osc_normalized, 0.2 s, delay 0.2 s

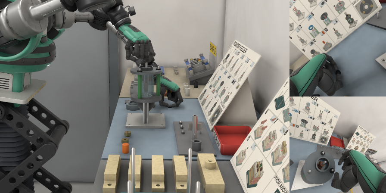R 434 -22 224, -1 1 -100, 86 -51 -2, 14, tips 17 27 107, 17 67 108, 6 43 74, -10 40 66, -22 39 60. L 558 206 -2, 1 0 -100, -100 1 -1, 5, tips 17 -32 106, 18 -60 108, 6 -45 63, -10 -43 56, -22 -42 51. Base. Camera 455 -1383 475, 0 97 -26, 100 0 1

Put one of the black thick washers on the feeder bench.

[0.003, 0.005, -0.089, 0.000, 0.000, 0.000, 0.71, 0.000, 0.000, 0.000, 0.000, 0.000, 0.000, 0.000, 0.000, 0.000, 0.000, 0.000, 0.000, 0.000, 0.000, 0.000, 0.000, 0.000, 0.000, 0.000, 0.000, 0.000, 0.95, -0.006, 0.011, 0.013, -0.007, -0.020, 0.015, 0.000, 0.000, 0.000, 0.000, 0.000, 0.000, 0.000, 0.000, 0.000, 0.000, 0.000, 0.000]
